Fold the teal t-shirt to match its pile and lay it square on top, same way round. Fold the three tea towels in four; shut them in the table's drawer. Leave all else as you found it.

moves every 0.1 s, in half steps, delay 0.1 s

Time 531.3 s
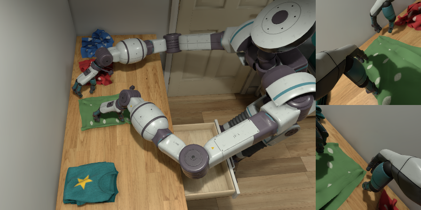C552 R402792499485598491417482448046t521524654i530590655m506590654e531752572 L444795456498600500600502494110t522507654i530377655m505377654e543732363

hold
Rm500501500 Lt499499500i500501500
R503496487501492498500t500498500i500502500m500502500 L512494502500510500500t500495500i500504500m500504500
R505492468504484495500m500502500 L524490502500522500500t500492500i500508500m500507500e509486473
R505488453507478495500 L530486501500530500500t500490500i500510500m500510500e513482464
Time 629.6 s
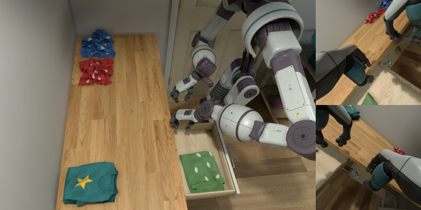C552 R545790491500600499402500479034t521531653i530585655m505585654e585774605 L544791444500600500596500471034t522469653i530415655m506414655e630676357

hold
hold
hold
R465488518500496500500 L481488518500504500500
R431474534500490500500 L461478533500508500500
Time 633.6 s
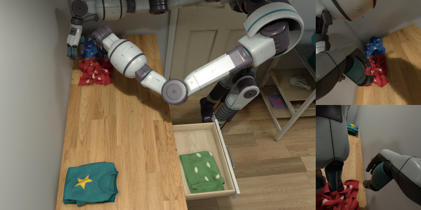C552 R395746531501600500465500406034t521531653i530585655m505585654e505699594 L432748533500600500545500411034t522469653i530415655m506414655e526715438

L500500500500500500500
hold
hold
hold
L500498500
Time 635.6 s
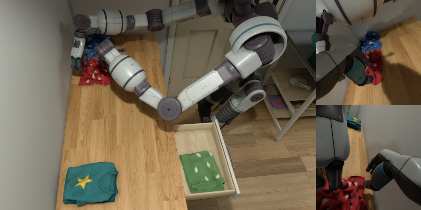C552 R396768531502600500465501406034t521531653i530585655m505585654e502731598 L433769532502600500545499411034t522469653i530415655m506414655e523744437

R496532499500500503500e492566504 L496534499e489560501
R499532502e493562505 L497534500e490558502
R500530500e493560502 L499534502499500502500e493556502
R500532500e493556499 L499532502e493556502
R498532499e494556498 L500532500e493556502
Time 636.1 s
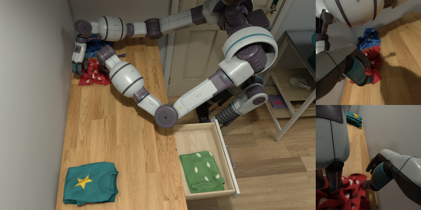C552 R396777531501600500465501406034t521531653i530585655m505585654e500748599 L432778532501600500545499411034t522469653i530415655m506414655e521759438

R496520499500500503500e491550498 L498524499502500501500e490550502
Re494534498 L497508500500500503500e492532504
R498496499 L497498500e496512505
hold
hold
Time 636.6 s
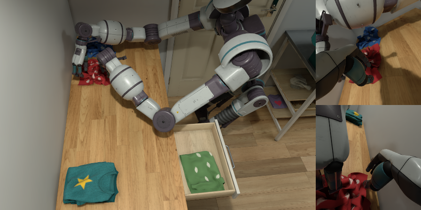C552 R395780531500600500465500406034t521531653i530585655m505585654e499758599 L431782533500600500545500411034t522469653i530415655m506414655e519769438

hold
hold
R497516497500496500500t500501500 L496514502500498500500i500501500m500501500
R494526495500494500500t501507499i500496500m500498500 L495526506500496500500t500493499i500505499m500503499
R492534491500494500500t500502500i500499500m500499500 L494534508501494498500t500499500i500502500m500502500
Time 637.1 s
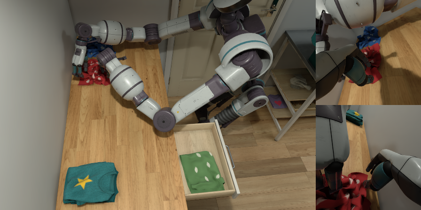C552 R395782531500600500467500406033t521531653i530585655m505585654e499758599 L431783533500600500546500411034t522469653i530416655m506415655e519769439

R489534491500494500500t500505499i500497499m500498500 L491534508500494500500t500496499i500503499m500502499
R489534491500492500500t500498500i500501500 L491532508500494500500t501488497i500508498m500505499
R491532492500492500500 L492532509500494500500t500499500i500501500m500501500
R497532495 L495532506t500495499i500503500m500502500
R500534497m500501500 L497532503t499507502i500495502m500498501
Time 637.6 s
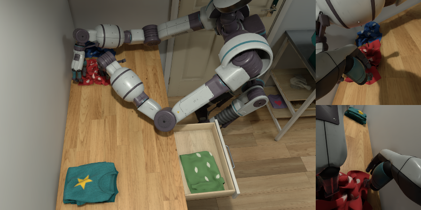C552 R392790528500600500473500404029t522533653i530584654m506583654e498757594 L429792535501600500551500414020t522461652i530422654m506419654e521772441

R500536500 L500534500i500496501
R500532500 L501532498
R502522501 L501522498
Ri500499500
hold
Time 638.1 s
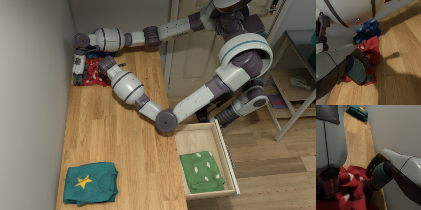C552 R392797528500600500473500404030t522533653i530584655m505584654e499759593 L429799535500600500551500414028t521466653i530417655m506418655e523775442

L500500500
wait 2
R498502499 L500504500
R500504500 L500506500
R500506500 L500506500
R500508500 L500506500
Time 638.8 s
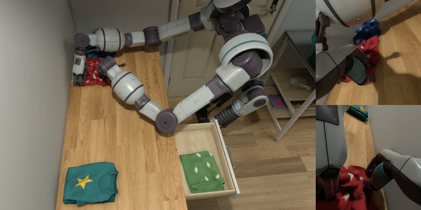C552 R392798528500600500473500404030t522533653i530583654m505584654e499759593 L429799535500600500551500414028t521466653i530417655m506418655e523775442

L500506500m499499500
R500504500
R500504500t500499501 L500504500
R500506500
L500504500
L500504500
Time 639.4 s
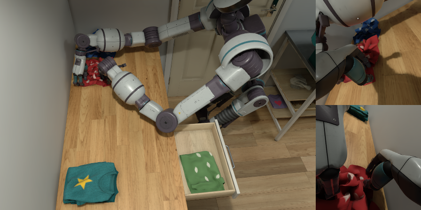C552 R392798528500600500473500404030t521533653i530583654m505584654e499759593 L429800535500600500551500414029t521466653i530417655m505417654e523775442

Rt500499500 Lm501500500
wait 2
R499506502497500500500
R499506502500500500500
R500506500504500498500 L499506502
R498508499507500498500t500498500 Lm500501500
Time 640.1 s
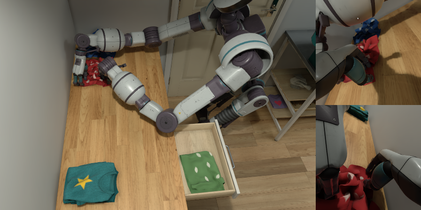C552 R392798528500600500473500404029t521534653i530583654m505584654e499759593 L429800535500600500551500414029t521466653i530417655m506417654e523776442

R498506499
Ri500501500 L498508499i501499500
R499508502501500498500
hold
Rt500499501 L500506500
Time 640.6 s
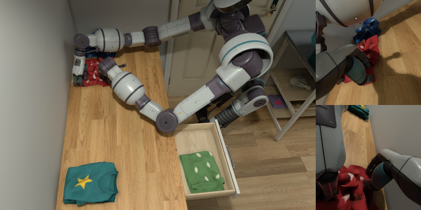C552 R392798528501600503473504404030t521532653i530582654m505584654e498758592 L429800535500600501551501414028t521466653i530418654m506418654e523776442

Ri500502501
Li500498500m499499500
hold
Rt500503500i500499501m500498501 Lt500497500i500501500m500502500
Rt500507499i500495500m500496500 Lt500495500i500503501m500504501
Ri500495500m500495500 L500508500t500495500
Rt500506500i500493500m500495500 Lt500495500i500504500m500505500
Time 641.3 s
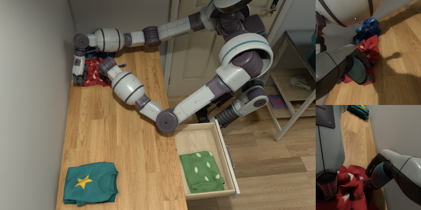C552 R392798528501600503473504404024t521536653i530580655m506581654e498758592 L429800535500600501551501414023t521463653i530419655m506419655e523776442

Rt500504500i500494500m500495500 Lt500496500i500506500m500506500
R502510501t500504500i500494500m500495500 L500508497t500496500m500506500
Rt500505500i500493500m500495500 Lt500495500i500505500m500505500
Rt500505500i500493500m500495500 Lt500495500i500506500m500506500
Rt500506500i500493500m500495500 L498508499t500495500i500505500m500506500
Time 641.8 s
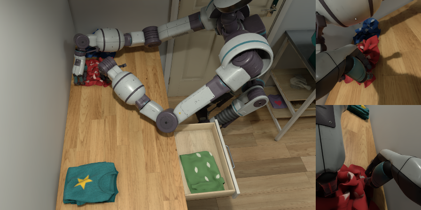C552 R392798528501600504473504404011t521541654i530571655m506574655e498758592 L429800535500600501551501414010t521457653i530427655m506427655e524776442

Rt500502499i500492499m500494500 Lt500495500i500505500m500505500
Ri500491498m500494499 Lt500495500i500506500m500506500
R497510500m500494499 Lt500494500i500506500m500506500
R499508502i500497499m500494500 Lt500493499i500507499m500506499
R500508500 Lt500491499i500506499m500501499
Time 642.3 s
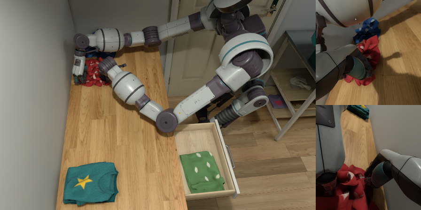C552 R392799528501600504473504404002t520541653i530562655m505566654e498758592 L429800535500600500551501414000t521453654i530434655m505434655e523776442

R500508500t501504500i500499500m500499500 Lt501486496i500508497m501505498
Rt502517495i499490496m501496497 L500508497t503474490i499516493m501509496
R500510500t504530489i499481492m501492495 Lt505463482i498524488m501514493
Rt505534485i498478489m501489494 Lt505465483
hold
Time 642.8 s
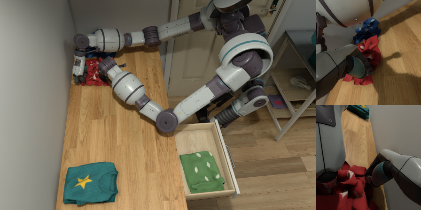C552 R392799528501600504473504404000t520547652i527560654m506562654e498758592 L429800535500600500551500414000t520445653i531437655m506439653e523776442

L500506500
hold
R500508500 L500508500
Rm502490495
hold
R500510500
hold
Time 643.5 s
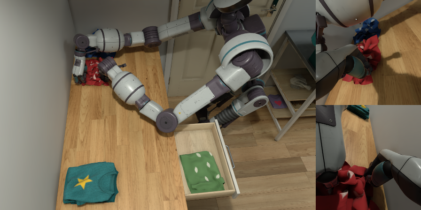C552 R392799528501600504473504404000t521548652i531558654m506562654e498758592 L429800535500600500551500414000t520445653i531437655m505439653e523776442

hold
hold
R500508500
hold
hold
R500510500
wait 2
R503492497 L505490497500502500500
R505472494497500500500 L512472494500504500500
R506458492m499489494 L516456493500506500500
R509452492497500500500 L519452492498506499500
R509452492497500500500 L518452491498506499500
